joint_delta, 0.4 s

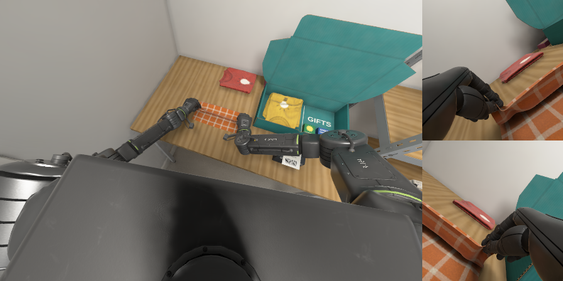R joints 56 25 -114 90 -25 -72 127, 530 -60 861, 54 10 -83, 84 -6 54, 0, tips 13 37 105, 20 42 105, 6 40 107, -11 38 102, -23 40 92. L joints 13 32 -38 83 -11 -8 54, 570 162 861, 49 -27 -83, -81 21 -55, 0, tips 10 -42 102, 19 -41 105, 0 -44 108, -11 -38 102, -23 -40 92. Torso joints 843. Base. Camera 112 11 1490, 40 7 -91, 18 -98 0

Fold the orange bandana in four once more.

R419493545471444497491500t503526488i496485493m498491495 L447480537485469536486500t505482490i497512494m503512494r500500500l500500500 B500500500
